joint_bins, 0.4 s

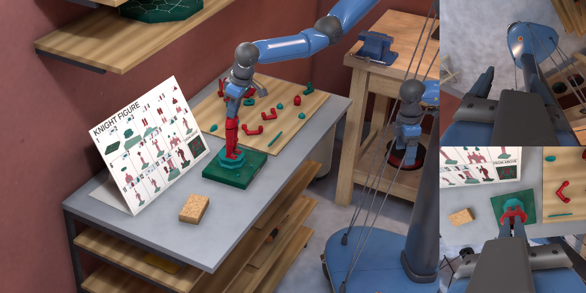R joints -28 49 47 -10 -91 59, 666 50 1082, 18 -11 -98, -53 -85 0, 11. L joints -2 -49 144 0 -99 2, 132 215 1010, -7 1 -100, 0 -100 -1, 78. Torso joints 845. Base. Camera 849 1809 2170, -7 -82 -57, -100 8 1

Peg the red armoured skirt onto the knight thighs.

128 128 128 128 128 128 0 128 128 128 128 128 128 211 128 128 128 128
